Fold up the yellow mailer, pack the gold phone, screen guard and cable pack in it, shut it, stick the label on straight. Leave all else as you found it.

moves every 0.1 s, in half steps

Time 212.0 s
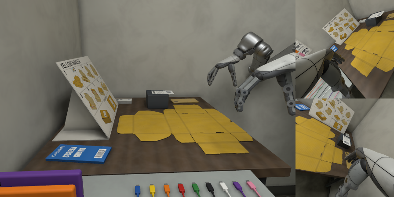C515 R598546498500600500405500530104t509490633i525612635m507613635r489613631e674538549 L579539374500600500595500470104t509510633i525388635m506387635r489387631e649552328

R502498500 L502498500
R502494500 L502494502
R502484502e500486500 L502484502e498486500
R502472502e502470500 L502470500e500470500
R504458501e500460500 L504456499e498460500
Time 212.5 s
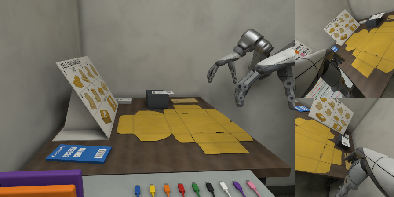C515 R598541498500600500405500530104t509490633i525612635m507613635r489613631e673534549 L579534374500600500595500470104t509510633i525388635m506387635r489387631e649549328

R504448499e496456499 L504448501e490456502
R502448500e494454499 L502448502e490454502
R500454500e496456501 L502452500e494456501
R502456502e498458500 L502456500e496458501
R502460502e502460500 L502460502e500460502
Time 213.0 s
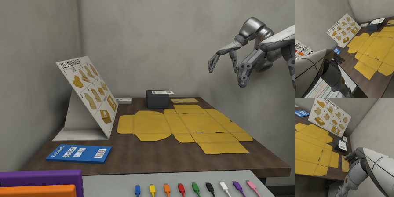C515 R598529498500600500405500530104t509490633i525612635m507613635r489613631e672522549 L579523374500600500595500470104t509510633i525388635m506387635r489387631e647537328

R502458500e502458500 L502458502e500458502
R504456499e500456500 L502454502e498456500
R504456501e500456500 L502454500e498456500
R502456502e500458500 L502456500e498458500
R502456500e500458500 L502458500e498458502
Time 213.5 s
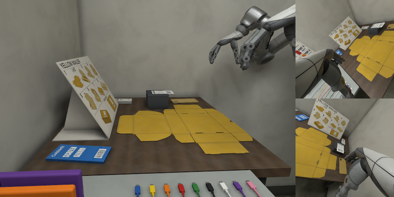C515 R598518498500600500405500530104t509490633i525612635m507613635r489613631e673511549 L579511374500600500595500470104t509510633i525388635m506387635r489387631e648525328

R502462500e502460500 L502462502e502460502
R502472500e506464501 L504470501e510464500
R502486502 L504484501e506480501
hold
R502498502
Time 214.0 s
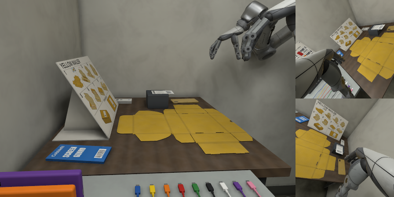C515 R598512498500600500405500530104t509490633i525612635m507613635r489613631e674504549 L579505374500600500595500470104t509510633i525388635m506387635r489387631e649518328

hold
hold
hold
B498506507
B493519521
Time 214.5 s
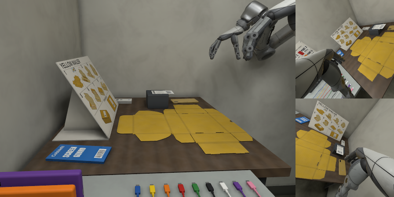C515 R597512497500600500404500529104t509490633i525612635m507613635r489613631e673504548 L580505373500600500596500471104t509510633i525388635m506387635r489387631e650518326

B487532536
B484538544
B485537542
B490527530
B495512513
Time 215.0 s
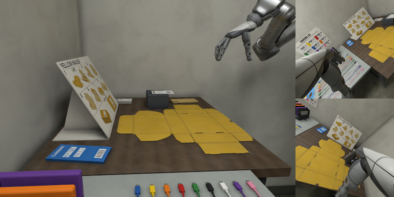C515 R591511456500600501401500515104t509490633i525612635m507613635r489613631e659504522 L592506331500600501599500485104t509510633i525388635m506387635r489387631e666518299

hold
hold
hold
hold
hold
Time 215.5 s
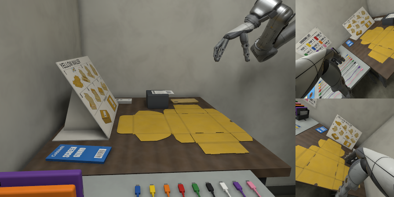C515 R591512460500600500401500515104t509490633i525612635m507613635r489613631e659504521 L591505334500600500599500485104t509510633i525388635m506387635r489387631e667518298

hold
hold
hold
hold
Li500499500
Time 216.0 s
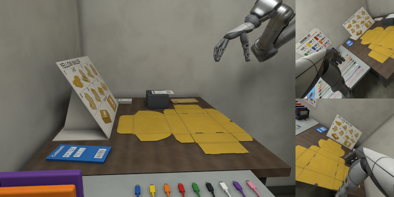C515 R591512460500600500401500515104t509490633i525612635m507613635r489613631e659504521 L591505334500600500599500485104t509510633i525388635m506387635r489387631e667518298

Lt502485504i501493497m500495500r500499500
Lt507453504i502476488m500485497r499490497
Lt514418492i503467480m499469492r497482493
Lt518406470i503464472m498460482r494466482
Lt515429464i502478480m498465479r494470480
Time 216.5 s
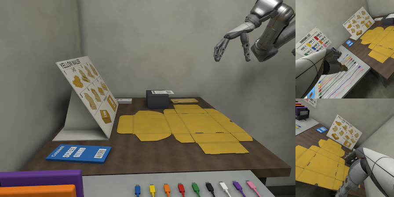C515 R591512459500600500401500515104t509490633i525612635m507613635r489613631e659504521 L591505334500600500599500485061t522434629i528357618m506356627r486366624e667518298

Lt509462472m499483487r496482486
Lm500495495r498493493
Lt501497497i501501500m500513510r499501501
Lt499505501i502513511m500564522r501530518
Lt498512501i503519515m501609492r505588513
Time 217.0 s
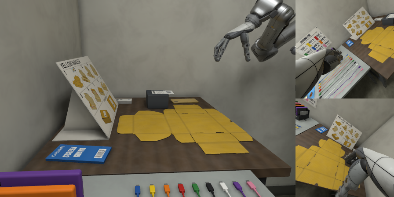C515 R591512459500600500401500515104t509490633i525612635m507613635r489613631e659504521 L591505334500600500599500485012t530398603i529359619m504379635r482366622e667518298

Lt497516501i502525515m501599447r508607468
Lt498512499i501517508m502553439r506575439
Lt500505496i500511504r503527447
Lt500502497i501501499
Lt500503501i501498498r500500493
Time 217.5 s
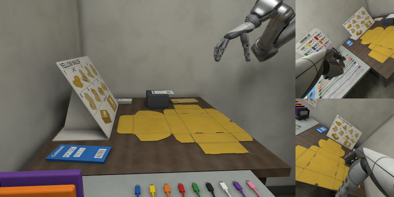C515 R591512459500600500401500515104t509490633i525612635m507613635r489613631e659504521 L591505334500600500599500485000t527413603i530385634m505458576r489461569e667518298

Ri500501500 Li501497497r500499494
Rt502515504i501507497m500504500r500501500 Lt500501500m500500497
Rt507547504i502524488m500515497r499510497 Lt500501499i500497498r500499498
Rt514582492i503533480m499532492r497518493 Li500498499
Rt518594470i503536472m498541482r494534481 Lm501500497
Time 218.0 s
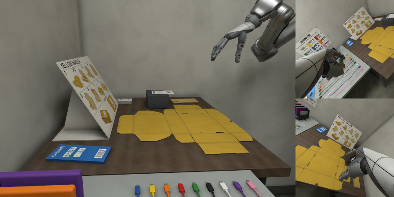C515 R591512459500600500401500515071t518550635i527637622m506637631r487627627e659504521 L591505334500600500599500485000t527415602i531381631m505458574r489459564e667518298

Rt515571464m498535479r494531480
Ri501512488r496519486
Rm500509491 Lm500500497
Rt501502497i501499501m500491508r499498502
Rt499496501i502485513m500437525r501471517
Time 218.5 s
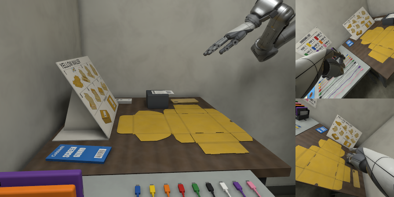C515 R591512459500600500401500515038t530604602i529652608m505663613r482652610e659504521 L591505334500600500599500485000t527415602i531381631m505457573r489459564e667518298

Rt498488501i502473520m501389499r505413511
Rt497485500i502474516m501396451r508393467 Lm500500497
Rt498486499i502486507m499444434r506424439
Rt500495496m500487461
Rt499495501i500497501 Lm501500498
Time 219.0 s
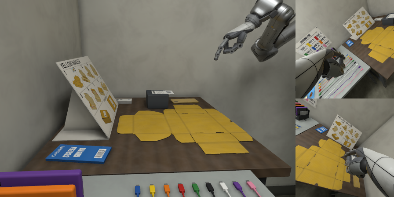C515 R591512459500600500401500515000t528588600i532622630m505543575r489540570e659504521 L591505334500600500599500485000t527415602i531381631m505457571r489459564e667518298

Rt499498501m500500497r500500493
R498502502t499497502r500501495 L501502504m500499498
R483518509500498500500t500499501 L491512518e495492493
R465538519m501500497 L478526537500498498500e488488490
R446556528500496498500 L465542551499496496500e476500513
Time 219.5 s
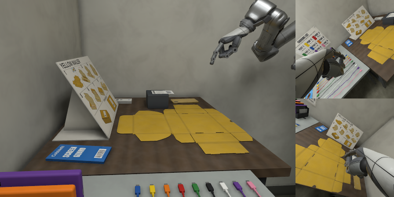C515 R587516461501600500401501515000t527586602i531619631m505543573r489541564e660504522 L589508338501600500599499485000t527415602i531381631m505456570r489459564e666517297

R433568533500494498500 L459552563
R429572535498496498500m500500497 L456554569500498498500
R429572535498496500500 L456556569500496498500
R429572535498496500500 L456556569500496498500
R431572533500494500500 L455554567500496498500
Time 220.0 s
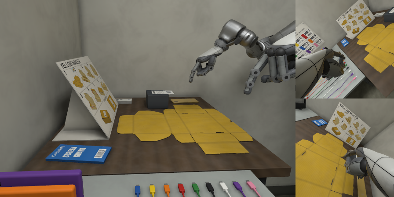C515 R566538471505600500401505509000t527586602i531619631m506543571r489541564e659504521 L575525357506600499599494489000t527415602i531381631m505456570r489459564e657521309

R429572533500494500500m500500498 L455556567502496498500
R429572533 L456556569
R429572533498496502500 L456556569500496500500
R431572533498494502500e462488468 L456556569500496498500
R433568533500496500500 L456556569500496498500
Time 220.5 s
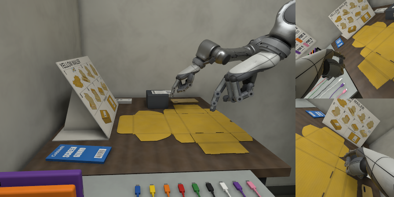C515 R546559479508600500400508504000t527586602i531619631m505544571r489541564e651502515 L562541375509600499599491492000t527415602i531381631m505456570r489459564e649523324

R436562530500496500500 L453556568500496500500
R449550524 L453556568500496500500
R466534516501498504500 L455556567500496498500
R483516507 L458556569
R498502502500500502500 L458554569502498500500
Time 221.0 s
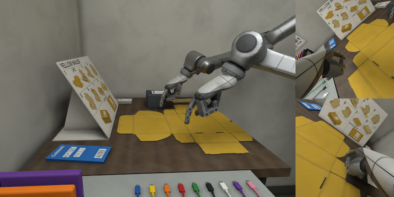C515 R536569484508600500400508502000t527586602i531619631m505544570r489541564e642499505 L549557393512599499599487495000t527415602i531381631m505456570r489459564e640522341

R502496500 L459550564502496500500
L462546558500496500500e456472549
L470536546500498500500e456468526
L477526531e464472517
L490512514502498502500e481484510
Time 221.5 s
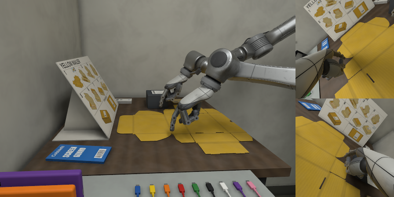C515 R535569484508600500400508502000t527586602i531619631m505544570r489541564e642500505 L541567405514599499599485498000t527415602i531381631m505456570r489459564e630515352

hold
hold
L502496500
hold
R504496497
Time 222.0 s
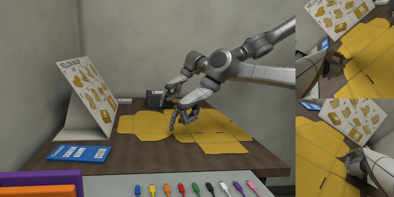C515 R536569484508600500400508502000t527586602i531619631m505544570r489541564e642500505 L540568406514599500599486498000t527415602i531381631m505456570r489459564e630515352

L502496498
hold
hold
R504500499 L504502499
R504516499 L502518500
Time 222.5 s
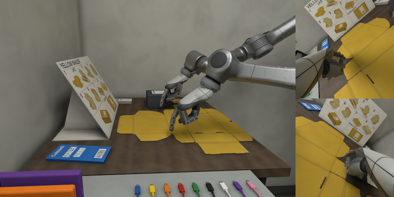C515 R536569484507600500400507502000t527586602i531619631m505544570r489541564e642500505 L540568406514599500599486498000t527415602i531381631m505456570r489459564e630515352

R504534497 L502534500
R503534495 L502534502
R505524495 L505524503
R510510488 L508510509
R513502483 L511502516
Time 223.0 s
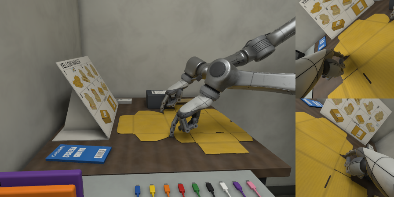C515 R537576482507600500400507502000t527586602i531620631m505544570r489541564e643502501 L541575408514599500599486498000t527415602i531381631m505456570r489459564e631516354

R511500484 L509500517
R510500488 L506500511
R507500493i501498501
Ri501497501 Li501501500
R506498497500500498500 L502500500500502498500
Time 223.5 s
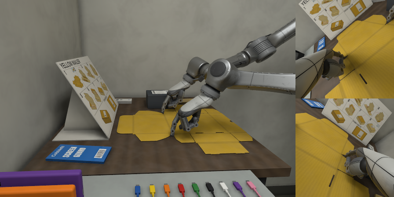C515 R538576480507600500400507502000t527586602i531620631m505544570r489541564e644503501 L542575410513599500599487498000t527415602i530380631m505456570r489459564e631516356

R508498497 L500500498i502502500
R508500497500502498500i501497501 L500500498500502500500
R508500497i501497501 L499500496
R509498496501502496500i501496501 L499500496500504498500i501502501
R509498496 L499500496i501502501
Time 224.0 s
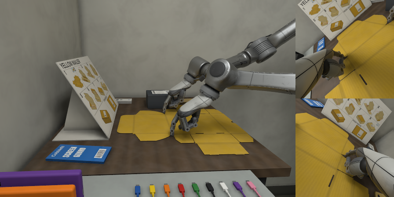C515 R540576480508600500400508504000t527586602i531619631m505544570r489541564e645504502 L541575409513599499599487496000t527415602i531383631m505456570r489459564e631516355

R507498495 L499500496
R508500497500500498500 L499500496500502498500i501500501
R508500497500502498500 L499500496
R509500496i501496502 L499502496500502498500i500498500
R509498494499502496500i500496502 L497502496i499499499
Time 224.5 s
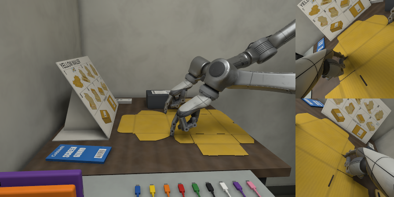C515 R541576479509600499401509506000t527586602i531619631m505544570r489541564e646505502 L540574409513599499599487495000t527415602i532384632m505456570r489459564e630515355

R507498495 L497502496500502498500i499498499
R507500495 L497502496
R508500497502500498500 L499502494500502498500i500497499
R508500497501502496500 L499502494500502498500i500496499
R509500494 L499500496500502498500
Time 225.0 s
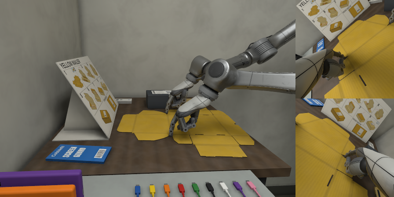C515 R543575478511599499401511508000t527586602i531619631m505544570r489541564e646505502 L540575408513599499599487493000t527415602i532382632m505456570r489459564e630515354

R509500494499502496500 L497500496500502498500i499497499
R509500496 L497500496i500497498
R509500496 L499500496500502498500i500498499
R509500496501500496500i501496501 L499500496
R509500494501502496500 L497500496500502500500
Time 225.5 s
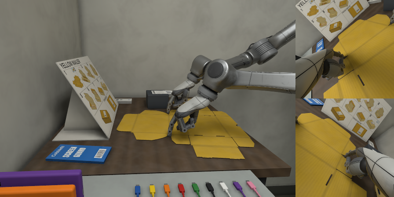C515 R544575477512599499401512509000t527586602i531618631m505544570r489541564e647506503 L539575407514599499599486491000t527415602i531380631m505456570r489459564e629514354

R509500494 Li500500499
R509500496500502498500 L499498496500502498500
R508500497 L499498496
R506500497499500496500i500497501 Li500501500
R504500499 L499498496i500499500
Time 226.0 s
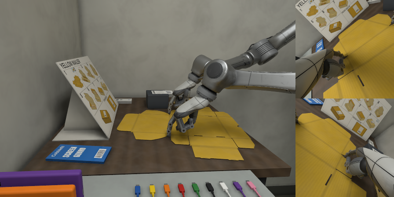C515 R546575477513599498401513511000t527586602i531618631m505544570r489541564e648506503 L538575407514599499598486490000t527415602i531380630m505456570r489459564e629514353

R499498508i500497501 L496498489
R495494519 L490494479
R495482525 L488480478i500501501
R498468523i499500500e489480520 L492466479i500502501
R514462522500500498500i499502499 L509464474500500498500i500502501
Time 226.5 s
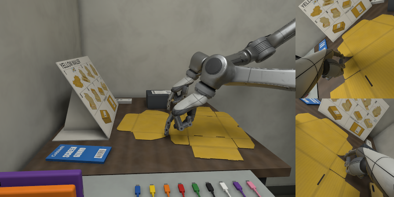C515 R545571482514599498402514511000t527586602i531616632m505544570r489541564e647504506 L536570402514599499598486490000t527415602i531380631m505456570r489459564e627513350

R533464524499500496500i500503499 L526466467499500496500
R549462532499500494500 L541462458499500494500e512504453
R558458536499500492500 L548458451499500492500e513504447
R551462533499500492500 L543464456499502492500
R540472527499500492500 L532472466499502492500
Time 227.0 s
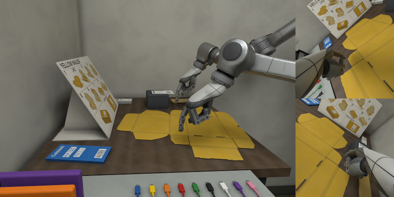C515 R556562490518598498402518511000t527586602i531619631m505544570r489541564e655502520 L546561391518598498598482490000t527415602i531381631m505456570r489459564e632515337

R521484514 L517484481
hold
hold
L502498500
hold
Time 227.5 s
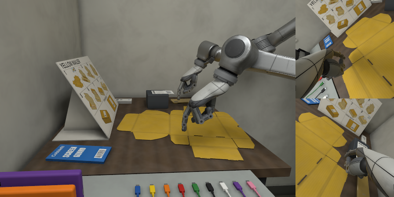C515 R558560492521598497403521510000t527586602i531619631m505544570r489541564e656501522 L548560389521598497597479489000t527415602i531381631m505456570r489459564e633515335

hold
L504498499
hold
hold
hold
R502518500501500496500 L500518500501500494500
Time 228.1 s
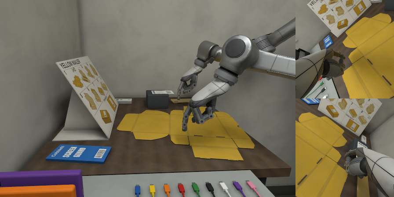C515 R559560492521598497403521510000t527586602i531619631m505544570r489541564e656501522 L548560389521598497597479489000t527415602i531381631m505456570r489459564e633516335

R502538502500500490500 L498540500500500490500
R500548502498502490500 L498548498499500492500
R500544500499502494500 L498544498499500494500
R502532500 L502534498
R504522499 L504524499
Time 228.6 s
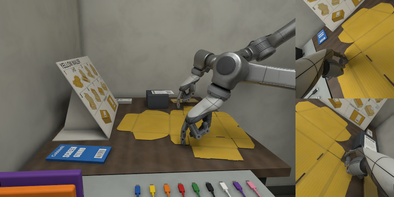C515 R559572492527596497405528511000t527586602i531619631m505544570r489541564e654503517 L547572389528596497595472489000t527415602i531381631m505456570r489459564e632515339

R503512493 L505512505
R502502487500500500500 L504502509
R501502486 L502502512
R500502490 L502500510
R501498492 L503496508
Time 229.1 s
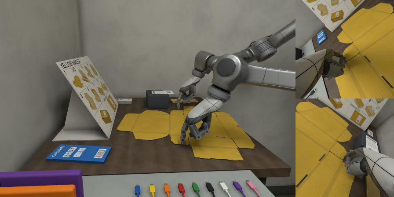C515 R558572490527596497404527512000t527586602i529619631m505544570r489541564e654504516 L547572391527596497596473490000t527415602i529381631m505456570r489459564e632516340

R503492493 L503492506500502498500i503500500
R503486493i503500500 L503486506
R501478494i504500500 L503478506
R501474492 L503474508i505500500
R502472489i505500500 L504472509
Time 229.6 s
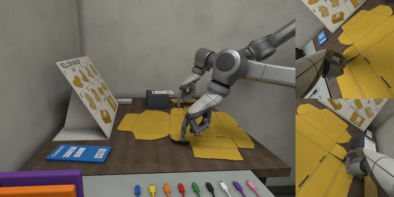C515 R559569490527596497405527512000t527586602i528618631m505544570r489541564e653503516 L548569392527596496596472490000t527415602i528381631m505456570r489459564e631515340

R499472486i506500500 L505472513i506501500
R499472482 L503472516i506501500
R500474480i507500500 L504474520i507501500
R501478482 L505476517
R502484502i508501500 L504482497i508500500
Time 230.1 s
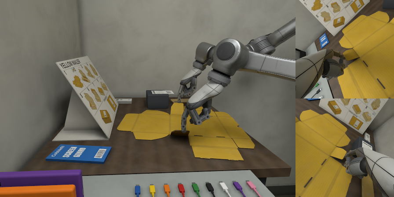C515 R558562487527596497405527513000t527586602i531618631m505544570r489541564e652502517 L548562394527596497596473491000t527415602i531382631m505456570r489459564e630514341

R504492524 L499492474i507500500
R507510535i504501499e503490516 L497512462
R507528535i498500499 L497530464i499500500
R506542519i496500500 L500542480i495500500
R504544499i495500500 L502544498
